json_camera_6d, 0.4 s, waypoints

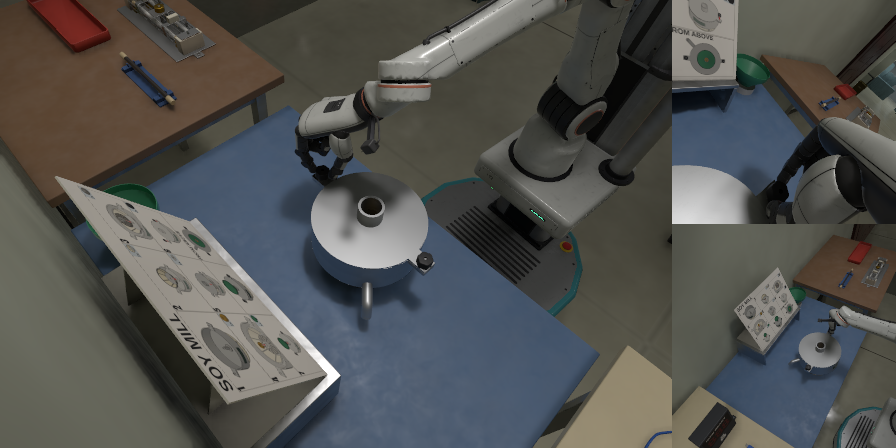R -29 -119 958, -4 56 83, -93 -33 18, 12, tips 21 43 177, 23 89 178, 10 64 99, -14 58 88, -31 57 79. Base. Camera 888, 4 -56 -83
{"arm": {"position": [-0.029, -0.119, 0.958], "rotation": [-0.373, 0.759, -0.533, -0.927, -0.328, 0.181], "gripper": 0.012, "thumb": [0.021, 0.043, 0.177], "index": [0.023, 0.089, 0.178], "middle": [0.010, 0.064, 0.099], "ring": [-0.014, 0.058, 0.088], "little": [-0.031, 0.057, 0.079]}, "base": [0.000, 0.000, 0.000]}

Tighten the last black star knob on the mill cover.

{"arm": {"position": [-0.028, -0.119, 0.958], "rotation": [-0.373, 0.757, -0.536, -0.927, -0.332, 0.177], "gripper": 0.019, "thumb": [0.020, 0.039, 0.176], "index": [0.023, 0.094, 0.177], "middle": [0.009, 0.064, 0.098], "ring": [-0.014, 0.058, 0.087], "little": [-0.030, 0.057, 0.079]}, "base": [0.000, 0.000, 0.000]}
